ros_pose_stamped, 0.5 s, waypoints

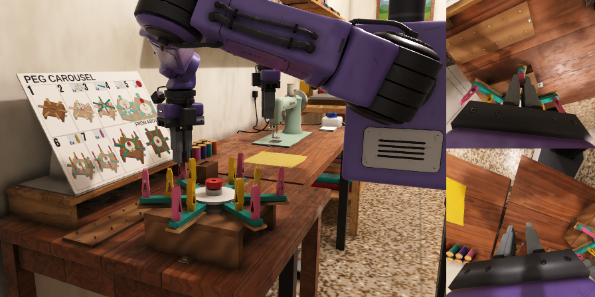R 380 -261 216, 0 0 -100, -45 89 0, 24. L 493 41 146, 0 1 -100, -56 -83 -1, 11. Base. Camera 69 793 346, 38 -90 -21, -92 -39 -1
right_pose: {position: {x: 0.3796, y: -0.2610, z: 0.2163}, orientation: {x: -0.233, y: 0.973, z: 0.000, w: 0.000}}
right_gripper: {position: 0.0240}
left_pose: {position: {x: 0.4927, y: 0.0410, z: 0.1458}, orientation: {x: -0.957, y: 0.291, z: 0.002, w: 0.004}}
left_gripper: {position: 0.0110}
base: {forward: 0.0000, left: 0.0000, turn_left: 0.000}

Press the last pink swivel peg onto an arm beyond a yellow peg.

right_pose: {position: {x: 0.3797, y: -0.2610, z: 0.2161}, orientation: {x: -0.233, y: 0.973, z: 0.000, w: 0.000}}
left_pose: {position: {x: 0.4929, y: 0.0407, z: 0.1412}, orientation: {x: -0.957, y: 0.291, z: 0.002, w: 0.004}}
left_gripper: {position: 0.0240}
base: {forward: 0.0000, left: -0.0001, turn_left: 0.000}
